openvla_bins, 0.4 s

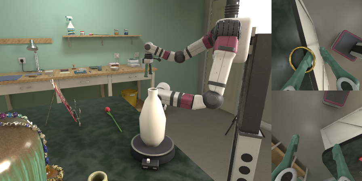R 99 -126 1407, 1 96 28, -38 27 -88, 100. L 101 170 1031, -16 82 55, 92 -7 38, 20. Camera 451, -1 -96 -28

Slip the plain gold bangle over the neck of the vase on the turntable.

128 128 128 128 128 128 255 128 128 128 128 128 128 0
